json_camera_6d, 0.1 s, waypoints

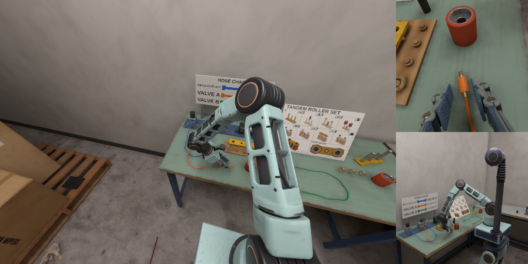R 169 183 781, 66 50 57, 10 69 -72, 34. Base. Head 14 45. Camera 717, 0 -71 -70
{"arm": {"position": [0.169, 0.183, 0.781], "rotation": [0.749, -0.526, -0.404, 0.100, 0.692, -0.715], "gripper": 0.034}, "base": [0.000, 0.000, 0.000], "head": [0.248, 0.780]}

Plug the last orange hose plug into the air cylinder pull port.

{"arm": {"position": [0.173, 0.187, 0.787], "rotation": [0.750, -0.524, -0.404, 0.099, 0.693, -0.714], "gripper": 0.034}, "base": [0.000, 0.000, 0.000], "head": [0.246, 0.781]}
